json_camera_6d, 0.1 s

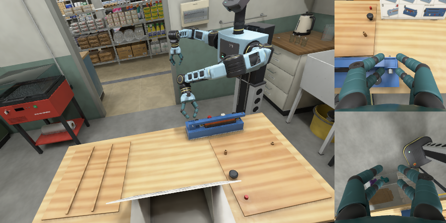R 81 -407 1417, 14 79 60, 98 -1 -22, 30, tips 19 -23 131, 19 23 131, -19 24 131, -19 -24 131. L 137 26 978, 17 98 -14, -99 17 1, 23, tips 18 20 131, 19 -20 131, -19 -20 131, -19 20 131. Base. Camera 770, -14 -79 -60
{"right": {"position": [0.081, -0.407, 1.417], "rotation": [0.164, -0.614, 0.772, 0.976, -0.012, -0.217], "gripper": 0.030, "thumb": [0.019, -0.023, 0.131], "index": [0.019, 0.023, 0.131], "middle": [-0.019, 0.024, 0.131], "ring": [-0.019, -0.024, 0.131]}, "left": {"position": [0.137, 0.026, 0.978], "rotation": [-0.033, -0.138, -0.990, -0.986, 0.168, 0.010], "gripper": 0.023, "thumb": [0.018, 0.020, 0.131], "index": [0.019, -0.020, 0.131], "middle": [-0.019, -0.020, 0.131], "ring": [-0.019, 0.020, 0.131]}, "base": [0.000, 0.000, 0.000]}

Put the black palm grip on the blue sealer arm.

{"right": {"position": [0.081, -0.407, 1.417], "rotation": [0.164, -0.615, 0.772, 0.976, -0.011, -0.216], "gripper": 0.030, "thumb": [0.019, -0.023, 0.131], "index": [0.019, 0.024, 0.132], "middle": [-0.019, 0.023, 0.131], "ring": [-0.019, -0.024, 0.131]}, "left": {"position": [0.140, 0.028, 0.969], "rotation": [0.005, -0.114, -0.993, -0.978, 0.204, -0.028], "gripper": 0.046, "thumb": [0.018, 0.034, 0.131], "index": [0.019, -0.034, 0.131], "middle": [-0.019, -0.034, 0.131], "ring": [-0.019, 0.034, 0.131]}, "base": [0.000, 0.000, 0.000]}
